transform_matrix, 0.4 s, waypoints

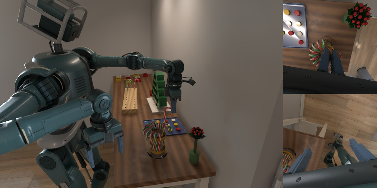R 301 -344 240, 0 0 -100, -77 -64 0, 96. L 554 -44 255, 1 0 -100, 4 -100 0, 8. Base. Camera 458 -819 679, -6 91 -40, 100 6 -3
right matrix: 0.641 -0.767 0.005 0.301 -0.767 -0.641 0.001 -0.344 0.002 -0.004 -1.000 0.240; gripper: 0.096
left matrix: 0.999 0.037 0.008 0.554 0.037 -0.999 -0.001 -0.044 0.008 0.001 -1.000 0.255; gripper: 0.008
base: 0.000 0.000 0.000

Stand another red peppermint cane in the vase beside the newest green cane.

right matrix: 0.642 -0.766 0.014 0.301 -0.766 -0.642 -0.009 -0.344 0.016 -0.005 -1.000 0.240
left matrix: 0.999 0.037 0.008 0.555 0.037 -0.999 -0.001 -0.043 0.008 0.002 -1.000 0.194; gripper: 0.005
